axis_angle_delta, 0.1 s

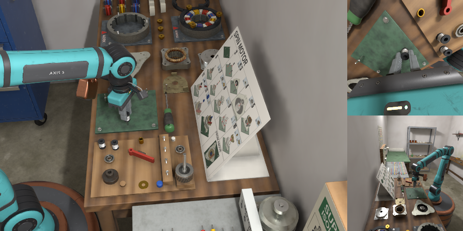R 490 40 862, 0 0 -100, -77 -64 0, 20. Camera 233 -841 1801, 30 62 -73, 89 -46 -1

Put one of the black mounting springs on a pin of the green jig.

position: -0.1 0.0 -0.4; rotation: 0.08 -0.98 0.15 0.1; gripper: 1.4
